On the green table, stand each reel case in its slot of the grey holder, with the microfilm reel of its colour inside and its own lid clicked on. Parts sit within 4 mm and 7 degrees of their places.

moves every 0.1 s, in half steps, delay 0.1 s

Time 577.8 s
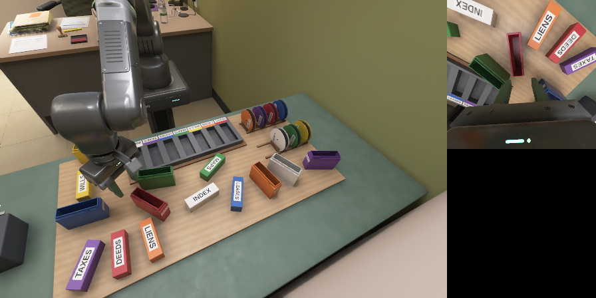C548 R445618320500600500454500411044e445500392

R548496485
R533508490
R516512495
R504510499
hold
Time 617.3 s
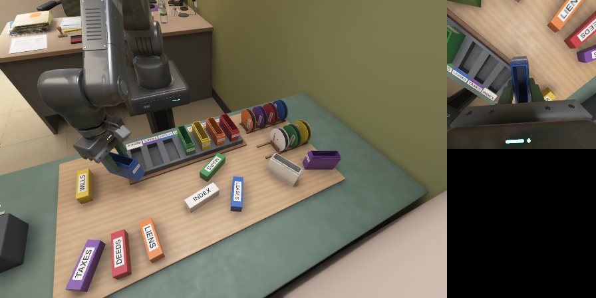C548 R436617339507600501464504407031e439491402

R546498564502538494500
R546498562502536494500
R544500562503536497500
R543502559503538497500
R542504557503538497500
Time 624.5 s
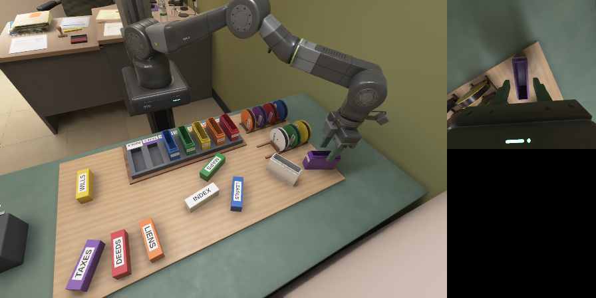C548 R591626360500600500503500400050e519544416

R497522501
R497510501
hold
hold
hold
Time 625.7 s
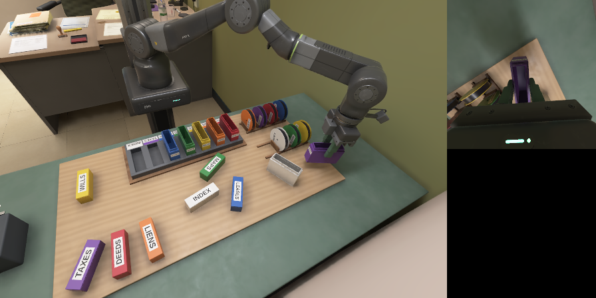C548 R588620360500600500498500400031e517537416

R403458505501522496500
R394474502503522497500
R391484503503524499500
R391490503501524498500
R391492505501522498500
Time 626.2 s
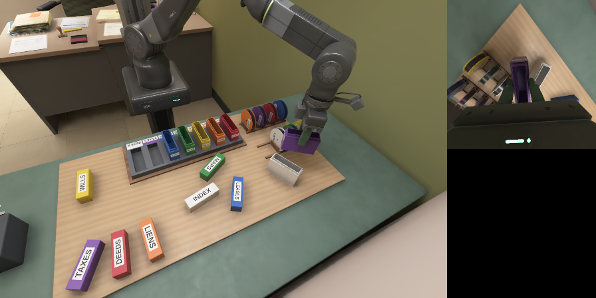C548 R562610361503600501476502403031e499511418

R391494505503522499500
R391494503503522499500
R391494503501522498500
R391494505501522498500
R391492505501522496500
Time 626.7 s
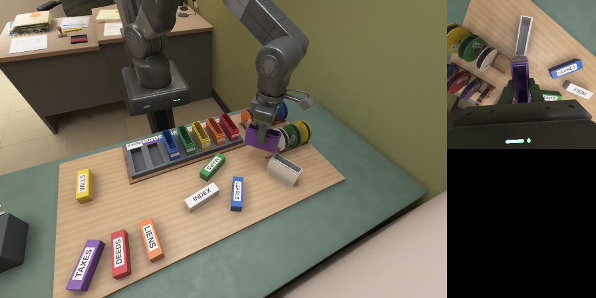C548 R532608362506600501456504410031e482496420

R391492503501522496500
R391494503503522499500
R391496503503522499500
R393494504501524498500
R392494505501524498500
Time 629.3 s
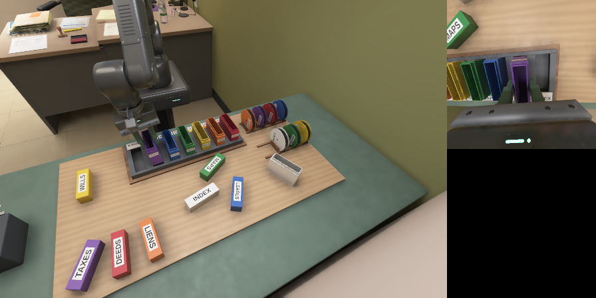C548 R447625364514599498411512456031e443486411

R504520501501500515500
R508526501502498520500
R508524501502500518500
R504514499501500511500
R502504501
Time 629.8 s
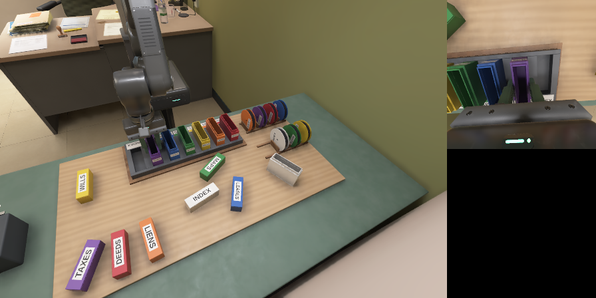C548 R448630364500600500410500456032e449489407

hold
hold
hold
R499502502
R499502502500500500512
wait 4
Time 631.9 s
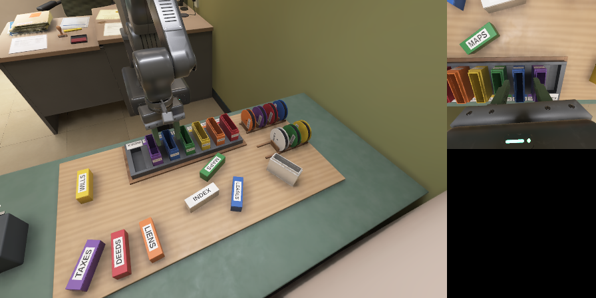C548 R466616361499600499414499449050e453485418

R601498488501490498500
R601498488501490498500
R601498488500490500500
R601498488500490500500
R601498488501490498500
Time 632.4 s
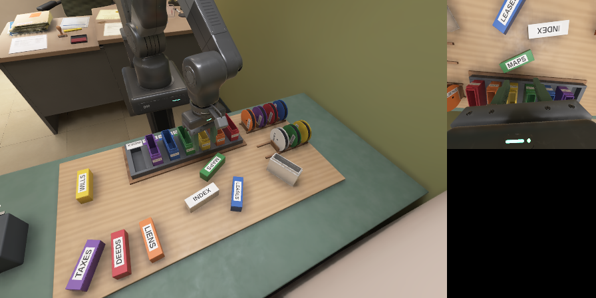C548 R494616358499600500420499440050e466490416

R601498488501490498500
R601498488499490497500
R602498486499490497500
R602498486500490500500
R601498488500490500500
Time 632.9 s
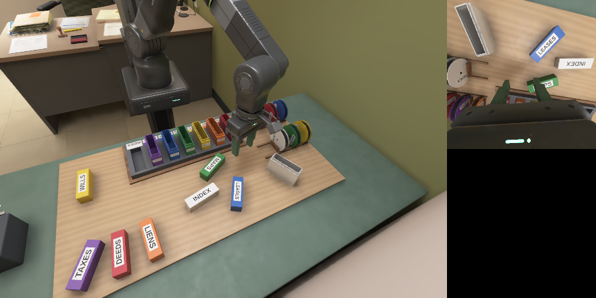C548 R523616354499600500426499433050e481498414

R599500488501490498500
R595502488501490498500
R591506489499490497500
R577512491499490497500
R553518493500492500500
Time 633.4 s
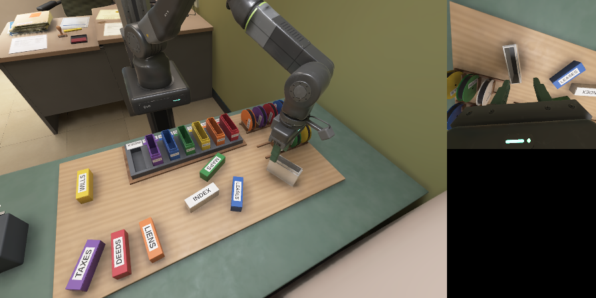C548 R550617351500600500433500426050e495511412

R531520496500494500500
R511516499
R499510502
hold
hold
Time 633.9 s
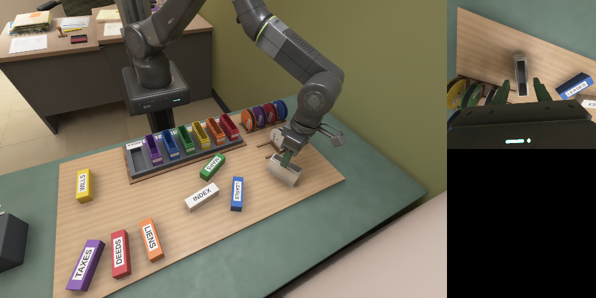C548 R556622350499600500435500424050e501519410

hold
R498506499
R496526499501502498500
R496542499
R496542499
R497530501498500499479
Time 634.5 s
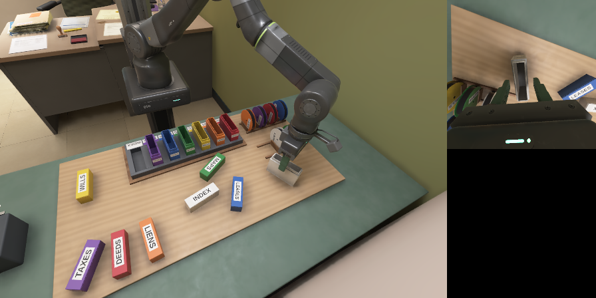C548 R556627349500600500435500424050e502521409

R497516501
R499504502
hold
hold
hold
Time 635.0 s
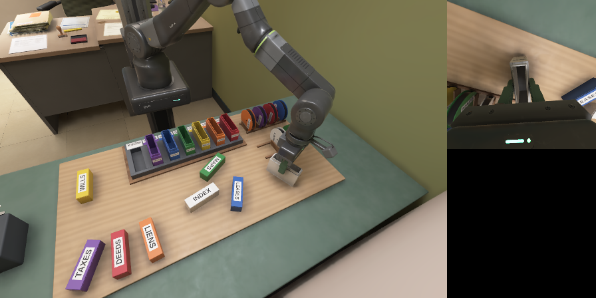C548 R556632349500600500435500424032e503523408

hold
R496486501500500500497
R491460501501502498500
R478440501501504498500
R450432504501506498500
R423438508501508496500
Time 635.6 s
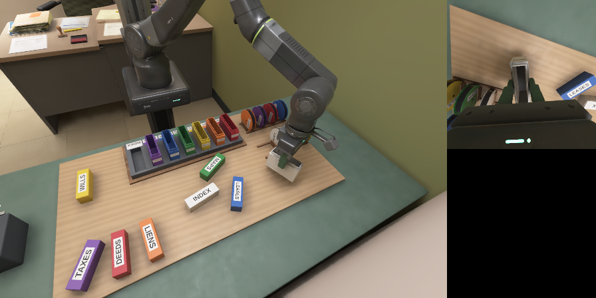C548 R553623350501600500433501426031e500519409

R404452507501510496500
R396466507501510498500
R394476508499510497500
R391480509499510496500
R391482509501510496500
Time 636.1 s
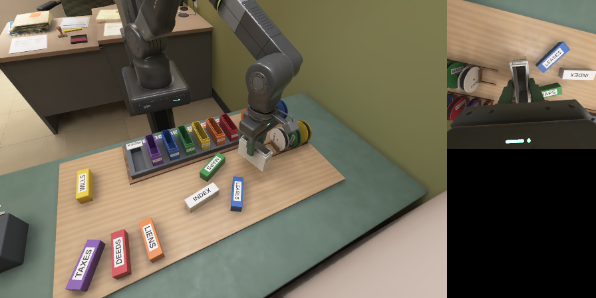C548 R526613352505600500427503432031e483500413

R392484507501510498500
R392484507501508498500
R391484509501508498500
R392484507501510498500
R394484508501510498500
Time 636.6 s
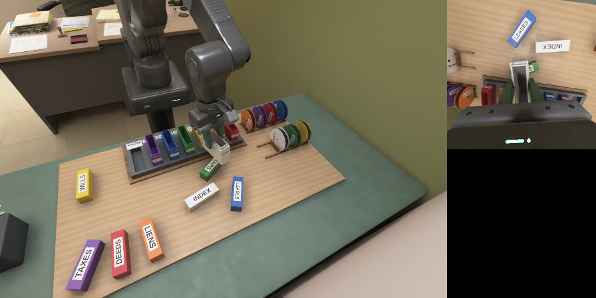C548 R496609354508600500421506439031e465489417

R394482508501510498500
R391482509501510498500
R391484509501508498500
R394486508501508498500
R394488508499510497500
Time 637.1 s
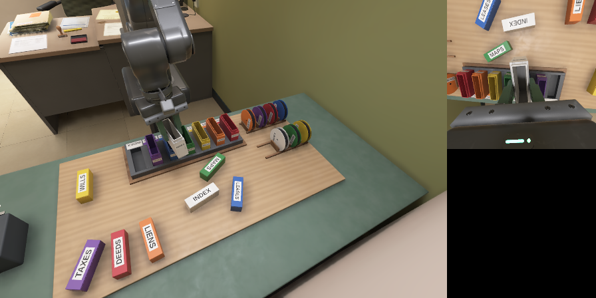C548 R467604355511599499416509446031e449482421

R393498510499510496500
R396514509501510496500
R407534506501510498500
R430556506500508500500
R454566505500506500500
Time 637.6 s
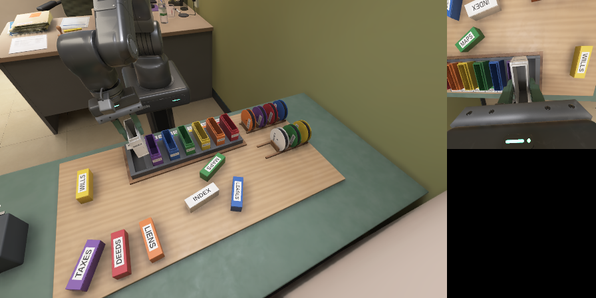C548 R439609357514599498412512454031e437481421

R476560502
R491546501
R499528502
R501514503
hold
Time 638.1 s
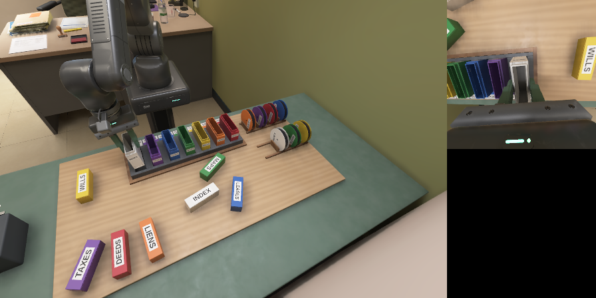C548 R435622357514599498411512456031e436486409

hold
R499498502
hold
R499502502
R501512504500502500500
R501516504
R497510503
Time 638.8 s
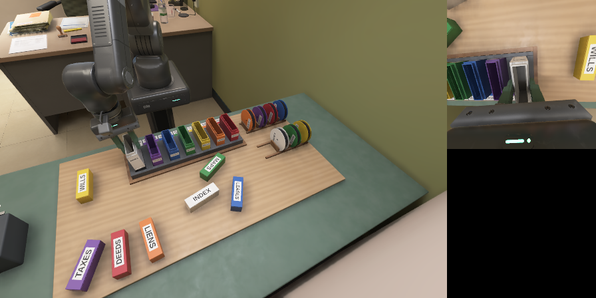C548 R434624358514599498411512457031e436487408

R496508505499500502500
R501516504501500511500
R506524500502500518500
R508524501502500520500
R506518500501500515500
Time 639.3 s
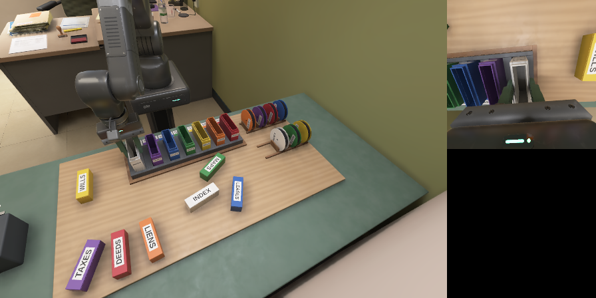C548 R435629358505600499410504457032e439490404

R504508501
R502504501499500502500
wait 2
R499502502
hold
R499500502501500498512
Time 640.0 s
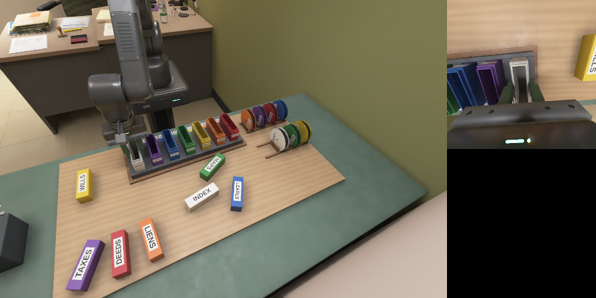C548 R436631358500600499410499457031e442491403

hold
hold
R500500500500500500500
hold
R501498503
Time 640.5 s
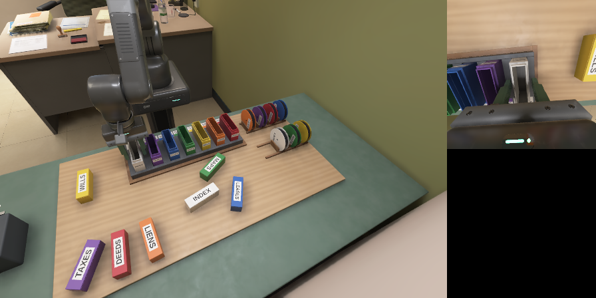C548 R435631358500600499410500457043e442491403

hold
hold
hold
R499488502
R499464502
R505446504
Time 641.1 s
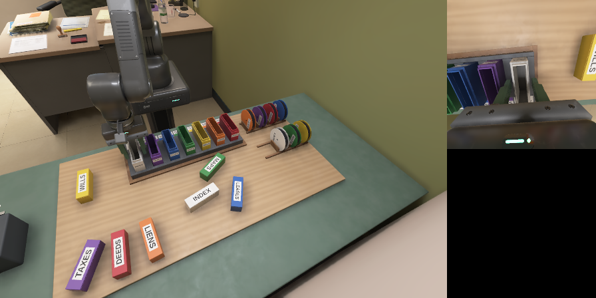C548 R436629358500600499410500457043e442491404

R518442510
R539452522500500500493
R564468535
R584480546
R591488548
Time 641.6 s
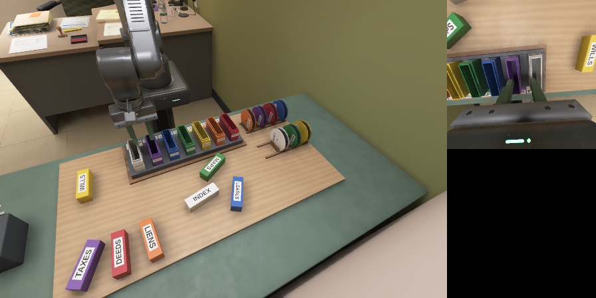C548 R446617363500600499410500457036e444483417

R593492549
R593494549502498501500
R593496549
R593496549501500498500
R593496549
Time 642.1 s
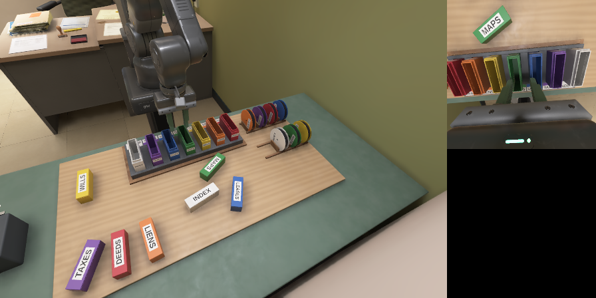C548 R472615376499600500410499456036e454481427

R594496547
R594496547
R593496549
R593496549
R594494547
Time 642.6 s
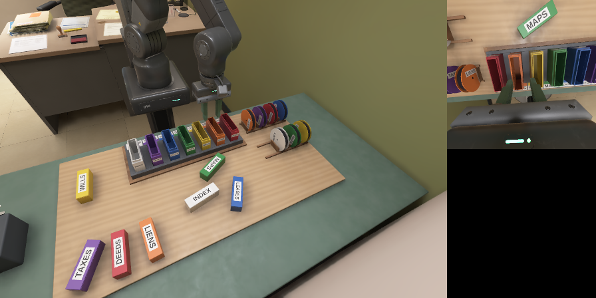C548 R498614390499600499410499457036e464482435

R594496547
R593496549
R593496549
R591496548
R592496546
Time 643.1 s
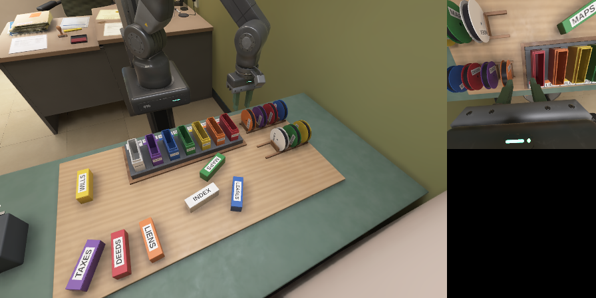C548 R524613403500600499410499457036e475485441

R592496546
R589500548
R582504543
R570510537500498500500
R550516528
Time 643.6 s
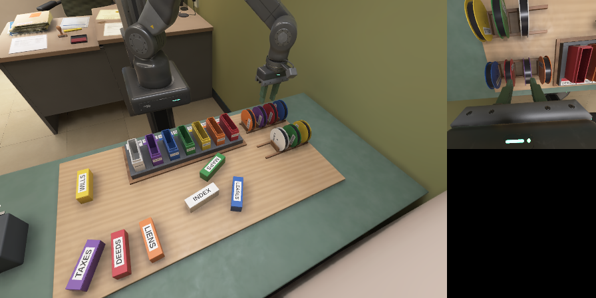C548 R549613415499600499410499457036e488491447

R530520517
R511516506
R500512500
hold
hold
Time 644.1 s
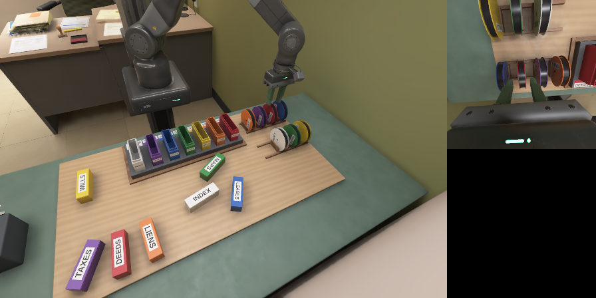C548 R555618418499600499410499456036e495495448

hold
R497504501
R496516501503502499500
R496526501
R496528499
R497522501500500500479
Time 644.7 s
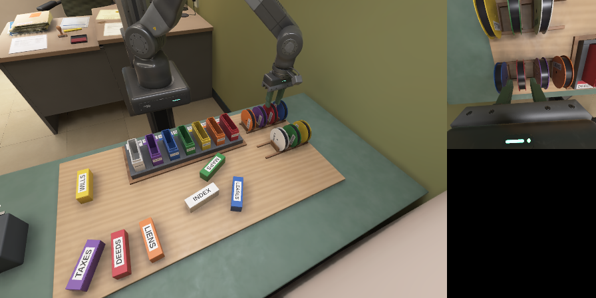C548 R554621418500600501410500457036e496497448

R497512501
hold
hold
hold
hold
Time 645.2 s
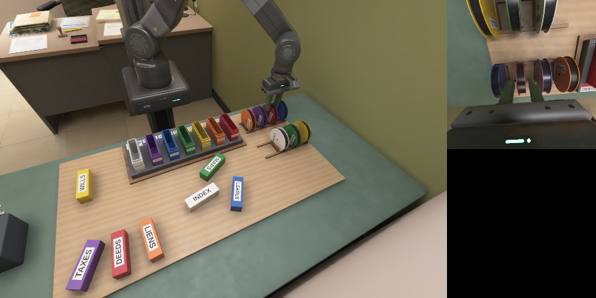C548 R554625418500600501410500457019e498498447

hold
hold
R498488499501500498497
R498464499
R496436499
R494412498
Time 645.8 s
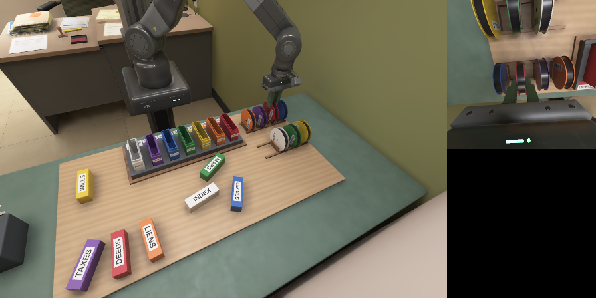C548 R554620418500600501410501457018e496497448

R486404493501500498500
R467410485502500494500
R448426474503500492500
R428448463504500493500
R418472457504500493500
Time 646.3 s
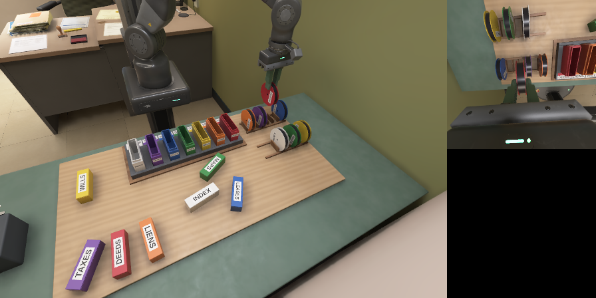C548 R546597414505600503410505457018e479485449

R412490453503500492500
R411500452503500492500
R411508452504500493500
R414512454504500493500
R423516459503500492500
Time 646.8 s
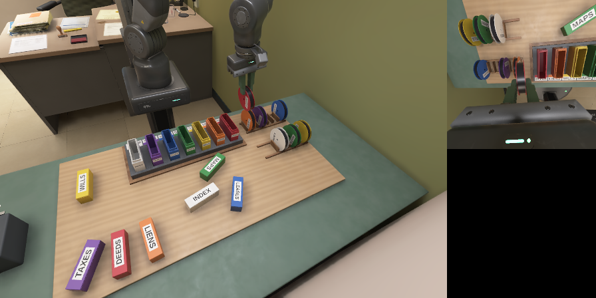C548 R522597401512599507411514457018e463479445

R436518465503500492500
R453522476
R473524486501500498500
R489518496
R496510501
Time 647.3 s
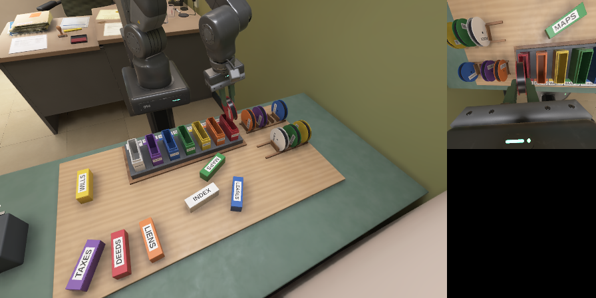C548 R509603393517598509412519457018e459479440

R497504501
hold
hold
hold
R500504500501498498500
R501512498
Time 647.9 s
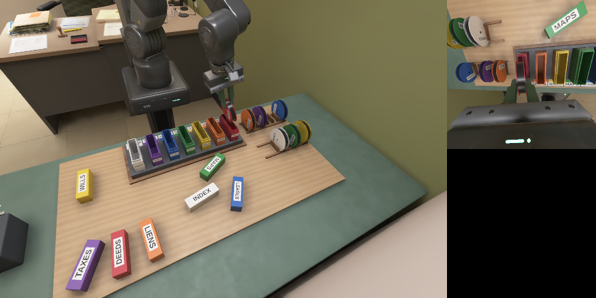C548 R509604393517598509412519457018e459479439

R497512497500500500500
R494508500499500502500
R501514504494500511500
R514530509488500523500
R518552508488500523500
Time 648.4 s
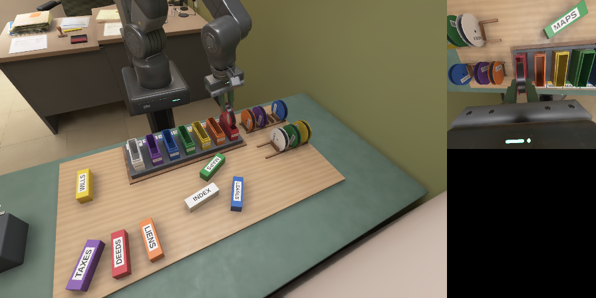C548 R509609393511599506411513456018e462480438

R513570506492500516500
R503560503495500509500
R499534502
R497512501
hold
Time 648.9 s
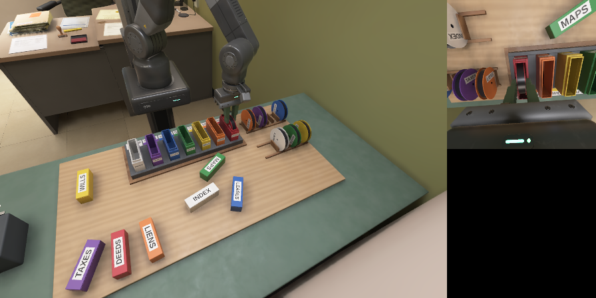C548 R512622394500600500410500456018e477487434

hold
R497500501500500500512
hold
hold
hold
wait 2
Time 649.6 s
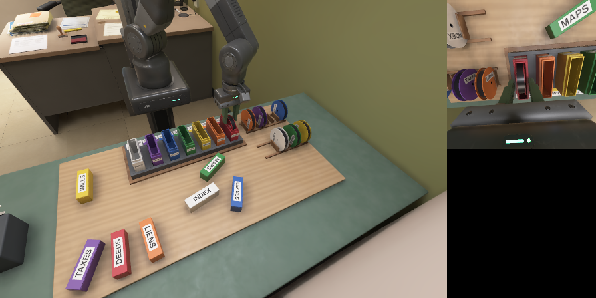C548 R512623394500600500410500456030e477488434

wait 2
R497490501
R497466501
R508450507500500500507
R534458524
R557476538
